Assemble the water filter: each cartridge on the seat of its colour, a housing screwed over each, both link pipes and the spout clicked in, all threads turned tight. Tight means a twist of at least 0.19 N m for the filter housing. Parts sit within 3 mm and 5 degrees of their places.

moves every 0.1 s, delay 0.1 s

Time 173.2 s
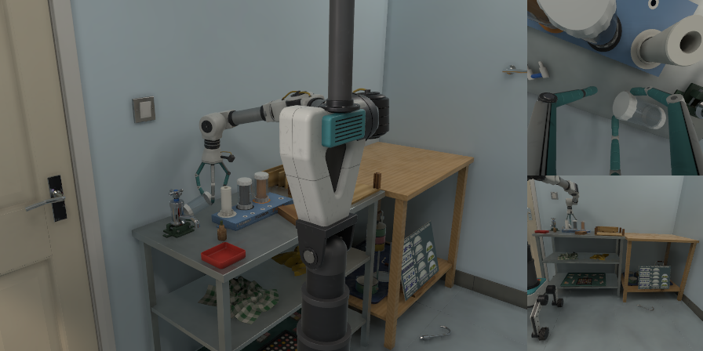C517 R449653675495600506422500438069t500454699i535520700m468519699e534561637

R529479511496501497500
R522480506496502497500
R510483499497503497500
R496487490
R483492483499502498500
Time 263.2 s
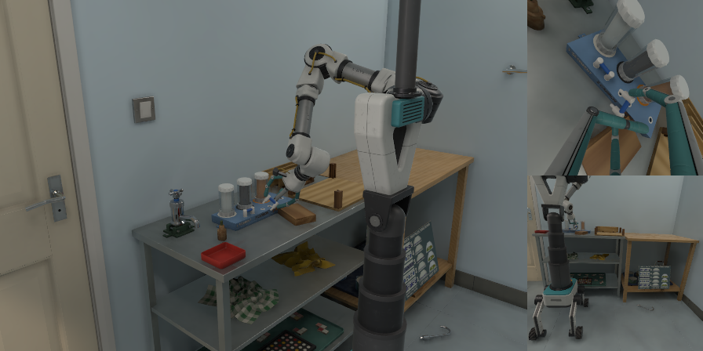C517 R504654652448570549532463587072t500554654i531519700m468519700e551527663

R499500519531457471500e520502522
R499502520530457472500e522506523
R499505520529459473500e522510523
R500508518525465477500e521513523
R500509512519474482500e516515518
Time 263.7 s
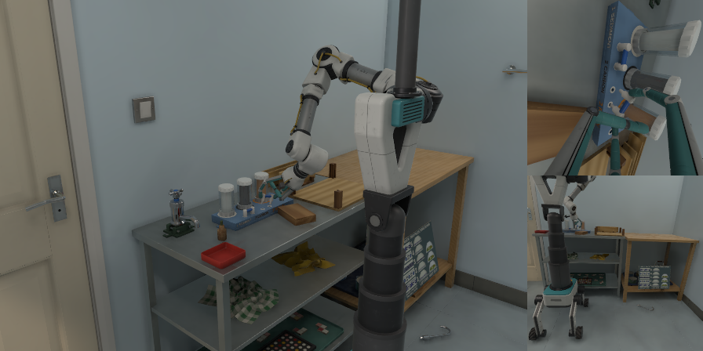C517 R503656661447571547463431562072t500554654i531519700m468519700e559530672

R500507506512483489500e510513512
R500504501507491494500e506507508
hold
hold
R500499499
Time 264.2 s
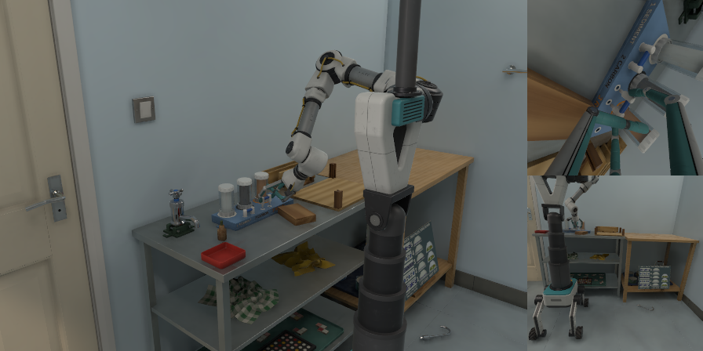C517 R503658663447571547447429547072t500554654i531519700m468519700e561533675

hold
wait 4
R500500498499499499500e507502505
R500502498497499499500e511503509
Re511504509
hold
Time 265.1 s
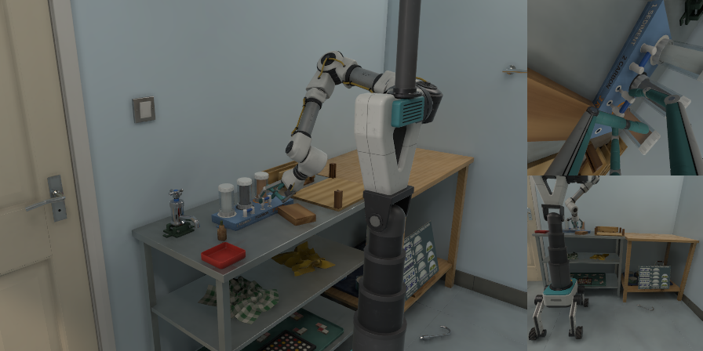C517 R503659662448572545447431549072t500554654i531519700m468519700e563534677

R500502498e506507506
R500504498e506510507
R500506498e508514509
R500507499e508516509
R500507498e510517510
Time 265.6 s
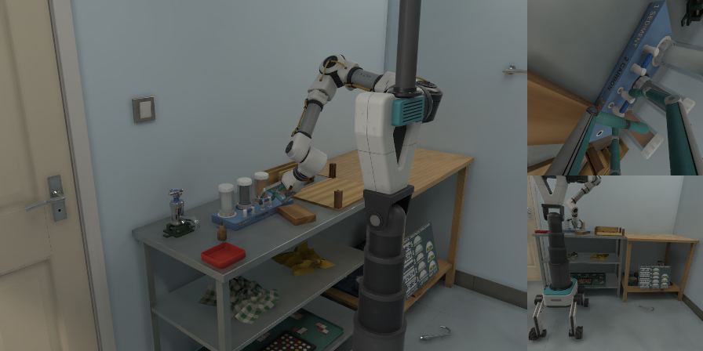C517 R503661662448572545447431549072t500554654i531519700m468519700e565538679

R500505499e511516510
R500503499
R500501499
hold
hold
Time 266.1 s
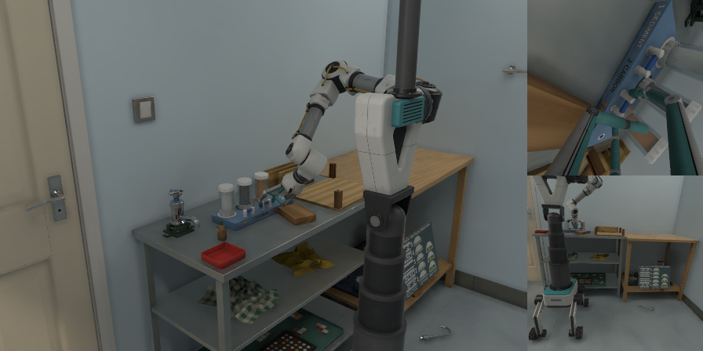C517 R503663662448572545447431549072t500554654i531519700m468519700e568542681

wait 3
Ri506504501m493504501
Ri507504501
Rm493504501
Ri505502500m496502500
Ri503501499m497501499
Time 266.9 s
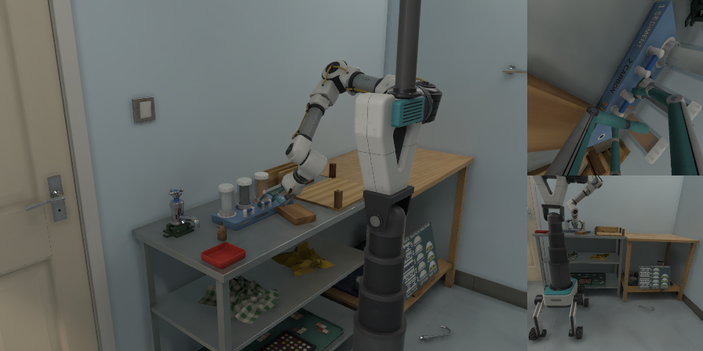C517 R503663662448572545447431549082t500554654i537523701m461523701e568542681

Ri503501499m499501499
Rm500500499
hold
hold
R500497499498500498500e507499504
R499495500496500495500e513496507
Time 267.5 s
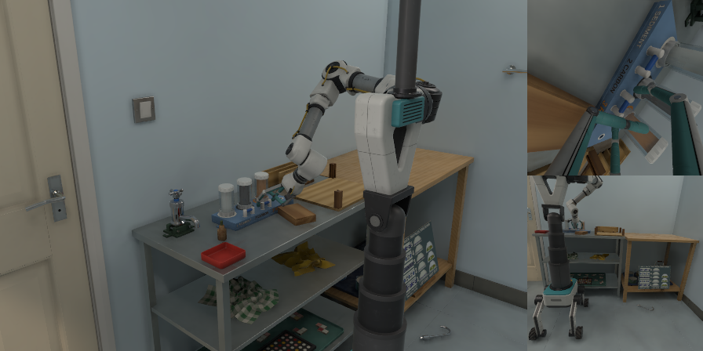C517 R503663662448573545446431549085t500554654i541524700m460523700e568542682

R498491502492500489500e525492513
R497488503487500484500e533490516
R495484503483500481500e536492517
R493483503480500479500e531494514
R491481504479500478500
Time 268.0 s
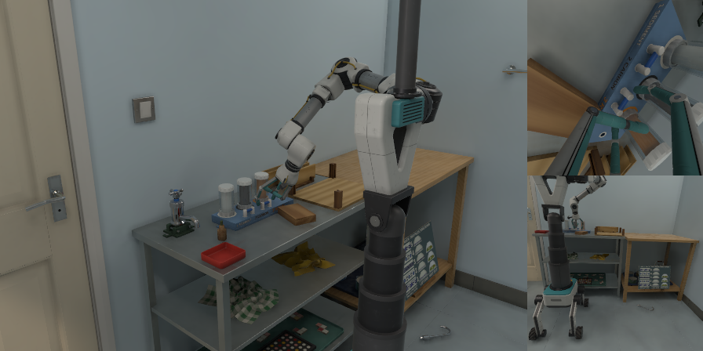C517 R504660663466589531434454559085t500554654i541524700m460523700e579539687

R490482505479500478500
R490483504480500479500
R492485503481500480500
R494488502484499484500
R496491500488499489500
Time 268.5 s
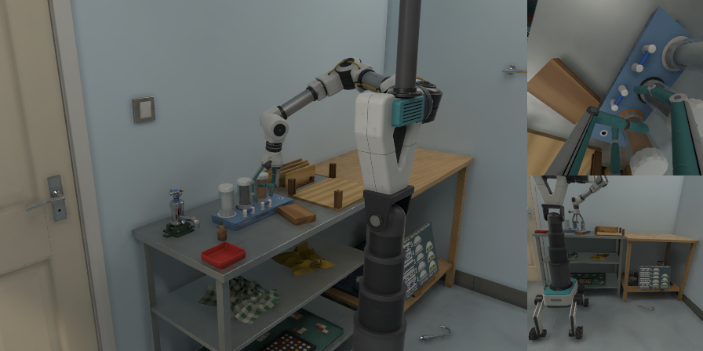C517 R502654664495600506426492567085t500554654i541524700m460523700e580541688

R498495499
hold
hold
hold
Rt500491512i490494500m511493500
Rt500483519i482489500m517490500
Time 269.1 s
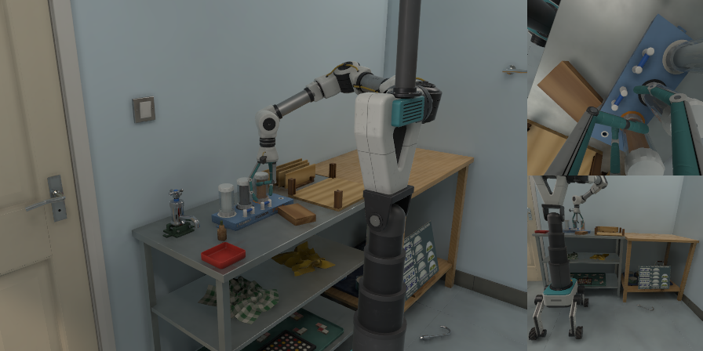C517 R502653664500600500426500567082t500552657i539523700m461522700e579543688

Rt500482519i483490500m517490500
Rt500480517i489493500
Rt500479516
Rt500478515
Rt500477513
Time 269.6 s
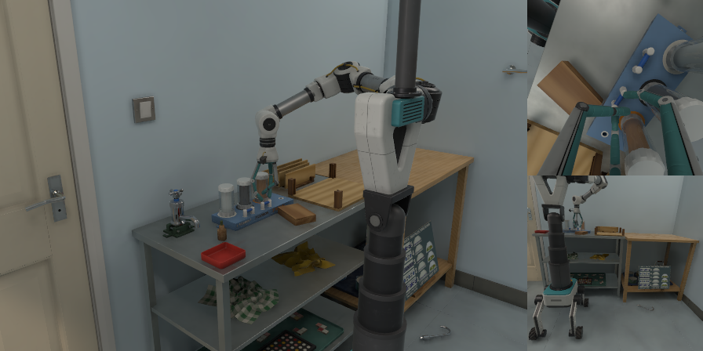C517 R502653664500600500426500567032t500518688i521512700m478512700e579543688

Rt500478510
Rt500480507
Rt500483504
Rt500484502
Rt500484501
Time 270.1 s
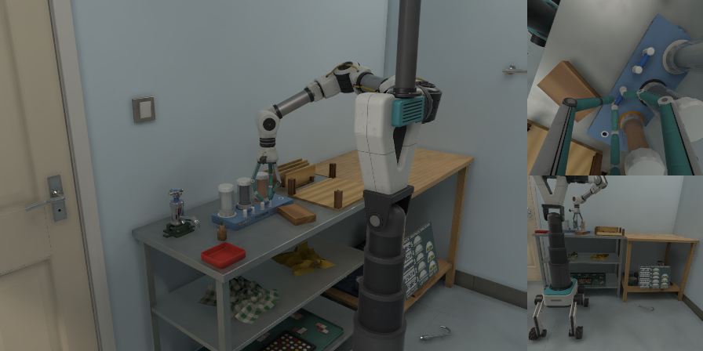C517 R502653664500600500426500567029t500487699i521512700m478512700e579543688

hold
hold
R500502499
R500506499
R501509498
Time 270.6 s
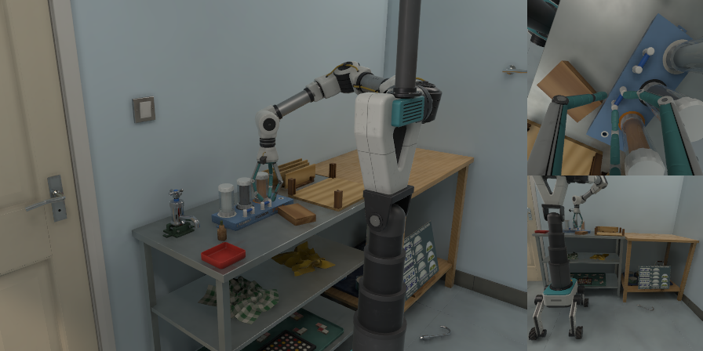C517 R502654664500600500426500567036t500476699i521512700m478512700e579544688

R500510498
R500509498
R501512499i500501500m502500500
R501515499i501502500m503501500
R501516499i502504501m504502501
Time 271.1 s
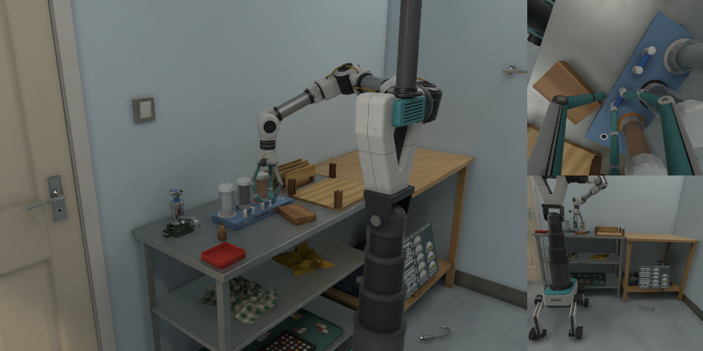C517 R501656664499600501426499567036t500476699i521510698m477511698e578545688

R502516498i503506503m506504503
Ri503508504m508505504
Ri501508504m511505503
hold
hold
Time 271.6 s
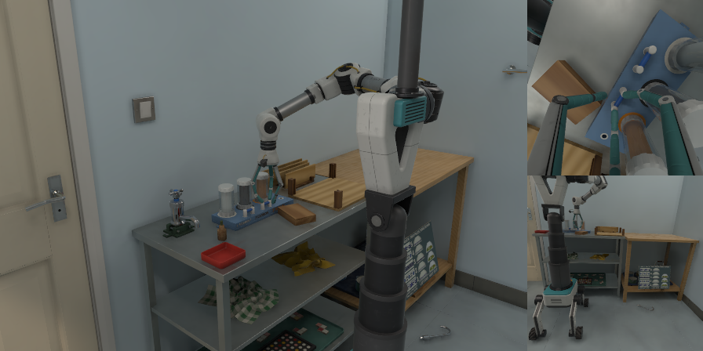C517 R502656664499600501426498567036t500476699i522511699m479512699e578545687

R500511498
R500506498
R500501498
R500497498
R500496498i499500499m498499499
Ri500498498m490497498
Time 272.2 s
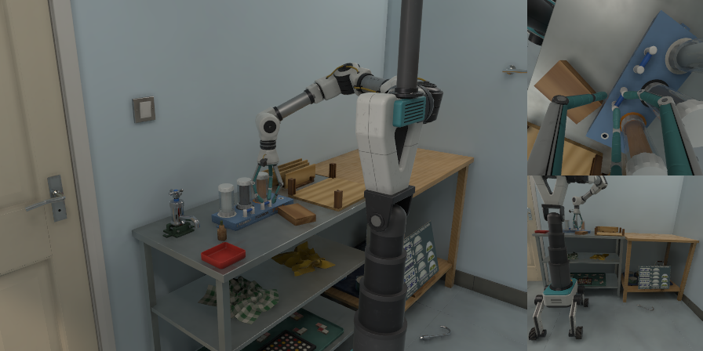C517 R502655664500600500426499567034t500476699i521515701m487515701e578545688

Ri500495497m490497498
Ri500498499m497500500
Ri501500501m502501501
R500499499
Rt500493500i506505501m495504500
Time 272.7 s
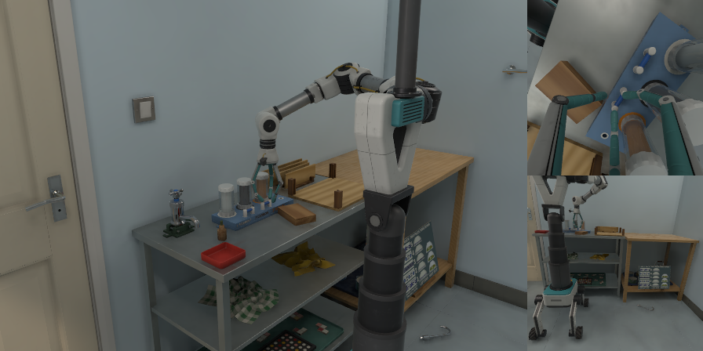C517 R502655664500600500426500567036t500476699i521511699m478512699e579544688

Rt500487500i510507500m490506500
R501500497t500483500i515509500m485509500
R503502496t500486500i512507500m488507500
R505505495t500492500
R504509495i503502500
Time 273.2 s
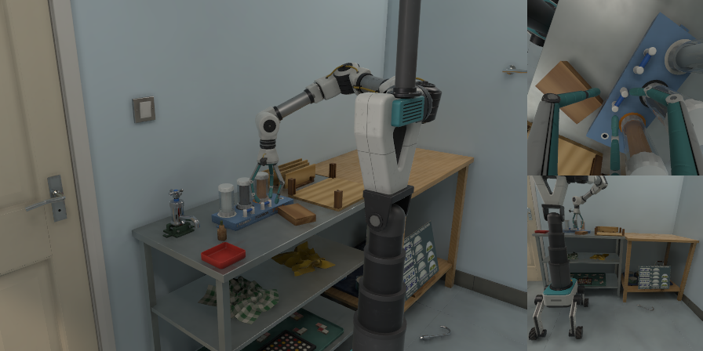C517 R502655663500600500426500567072t500457699i537521700m463521700e579544688

R503511496
R501512497e495505499
R500510498e497505499
hold
R500502499
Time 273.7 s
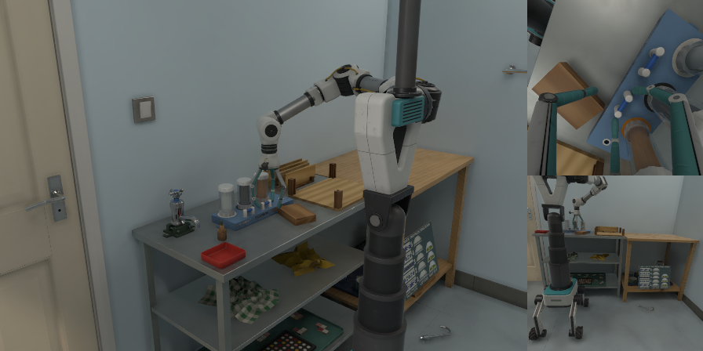C517 R503660663500600500426500567076t500455699i538522699m462522700e578546688

hold
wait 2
Ri497498500m503498500
hold
Ri497498500m503498500
Ri497498500m503498500
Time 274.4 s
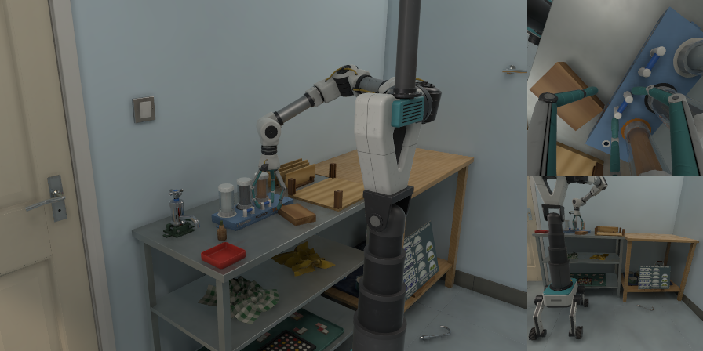C517 R503660663500600500426500567071t500455699i535520700m465520700e578546688

Ri497498500m503498500
Ri497498500m503498500
Ri497498500m503499500
hold
Ri496499500m504499500
hold
Ri496499499
Rm504499499
Ri496500499
hold
R500498498
R500496498
R500494498
R500492499
hold
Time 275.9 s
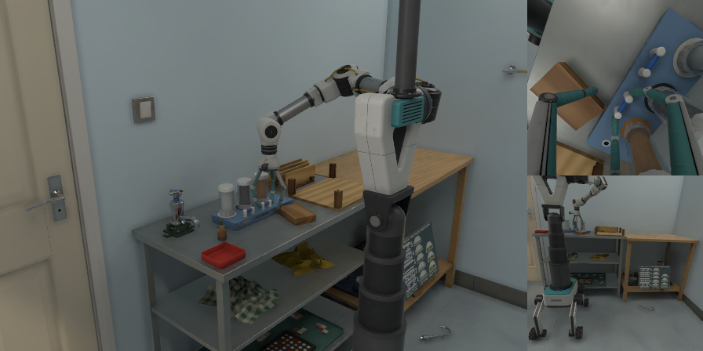C517 R503660663500600500426500567067t500455699i532519699m467519700e578546688

hold
R500497498
R500496498
hold
hold
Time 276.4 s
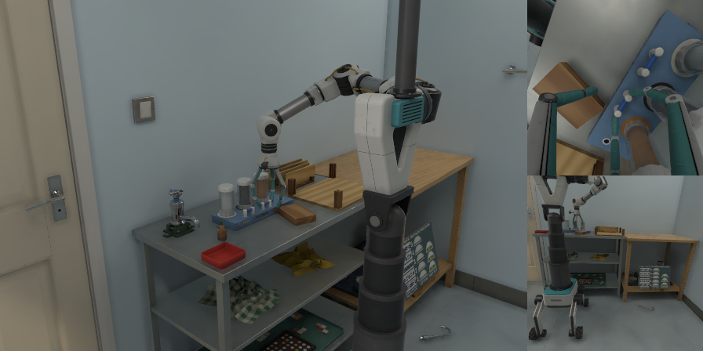C517 R503658663500600500426500567067t500455699i532519699m467519700e579545688

hold
R500498499
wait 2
Ri498500500m502500500
R500497499i500501500m499500500
R500491498t500499500i501501500m499501500
R502484497t500498500i501501500m498501500
R509480493503502501500t500497500i502501500
